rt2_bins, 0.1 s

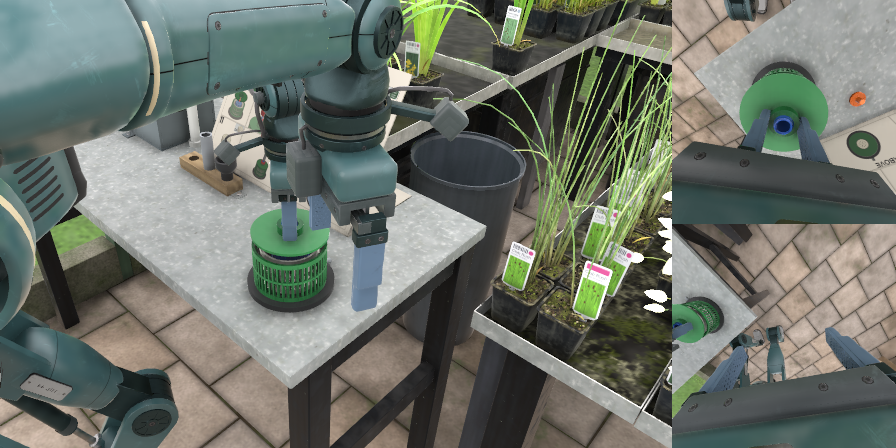R 397 -273 1077, 0 0 -100, 0 -100 0, 110. L 427 26 899, 0 0 -100, 26 97 0, 39. Base. Camera 249 -663 1409, 28 76 -58, 94 -33 2

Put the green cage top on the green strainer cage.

0 128 128 128 128 128 128 0 128 128 122 128 128 128 140 128 128 128
